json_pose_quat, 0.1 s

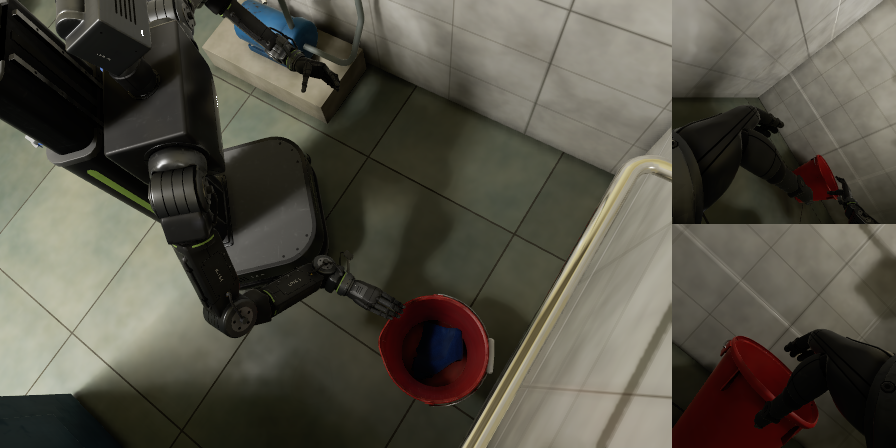R 386 -411 301, 51 -41 -75, 58 -48 66, 81, tips 13 -11 103, 18 89 104, 4 89 105, -10 90 102, -23 87 86. L 334 228 422, 2 -100 3, -98 -1 20, 81, tips 13 10 103, 18 -89 104, 3 -89 105, -11 -90 102, -24 -88 86. Camera 453 -623 1591, -12 34 -93, 96 -18 -19
{"right": {"position": [0.386, -0.411, 0.301], "rotation": [0.316, 0.846, 0.402, 0.151], "gripper": 0.081, "thumb": [0.013, -0.011, 0.103], "index": [0.018, 0.089, 0.104], "middle": [0.004, 0.089, 0.105], "ring": [-0.010, 0.090, 0.102], "little": [-0.023, 0.087, 0.086]}, "left": {"position": [0.334, 0.228, 0.422], "rotation": [0.551, 0.543, -0.435, 0.461], "gripper": 0.081, "thumb": [0.013, 0.010, 0.103], "index": [0.018, -0.089, 0.104], "middle": [0.003, -0.089, 0.105], "ring": [-0.011, -0.090, 0.102], "little": [-0.024, -0.088, 0.086]}}

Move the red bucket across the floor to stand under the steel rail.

{"right": {"position": [0.375, -0.402, 0.353], "rotation": [0.318, 0.845, 0.402, 0.152], "gripper": 0.080, "thumb": [0.013, -0.010, 0.103], "middle": [0.004, 0.090, 0.105], "little": [-0.024, 0.088, 0.086]}, "left": {"position": [0.334, 0.228, 0.423], "rotation": [0.550, 0.543, -0.435, 0.461]}}
